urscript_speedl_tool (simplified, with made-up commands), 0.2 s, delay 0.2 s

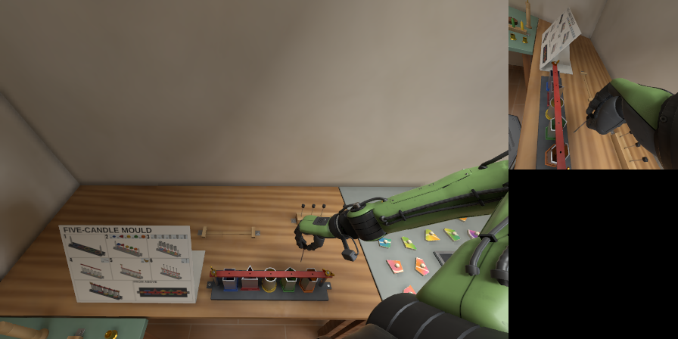R 160 610 301, -4 100 -6, -79 1 61, 5, tips 15 37 124, 24 58 126, 6 57 124, -10 37 59. Base. Camera 1632, 0 69 72, 100 0 0

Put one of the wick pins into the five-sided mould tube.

speedl(in_tool([0.058, 0.008, -0.017, -0.04, 0.00, -0.13]), a=5)
rq_move(255)
set_thumb([0.000, 0.000, 0.000])
set_index([0.000, 0.000, 0.000])
set_middle([0.000, 0.000, 0.000])
set_ring([0.000, 0.000, 0.000])
set_base([0.000, 0.000, 0.00])
